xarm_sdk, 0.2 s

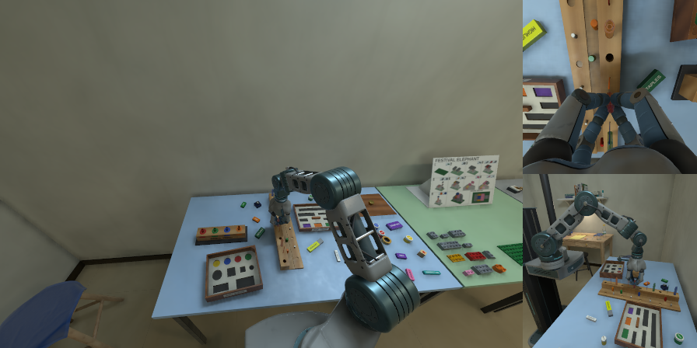R 574 27 842, 0 0 -100, 71 71 0, 7, tips 0 -13 157, 14 0 157, 0 14 158, -13 0 157. Base. Camera 26 156 1571, 79 -6 -61, -8 -100 0
arm.set_servo_cartesian([573.6, 26.9, 841.5, 179.9, -0.2, 134.9])
arm.set_gripper_position(40)
arm.move_thumb(0.0, -12.6, 157.1)
arm.move_index(14.2, 0.0, 156.8)
arm.move_middle(0.0, 13.8, 157.7)
arm.move_ring(-12.6, 0.0, 156.7)
base.move(0.0, 0.0, 0.0)

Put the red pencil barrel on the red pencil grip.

arm.set_servo_cartesian([573.7, 26.9, 841.6, 179.9, -0.2, 134.9])
arm.set_gripper_position(0)
arm.move_thumb(0.0, 2.0, 148.2)
arm.move_index(-6.9, 0.0, 143.5)
arm.move_middle(0.0, -9.6, 142.9)
arm.move_ring(7.7, 0.0, 143.8)
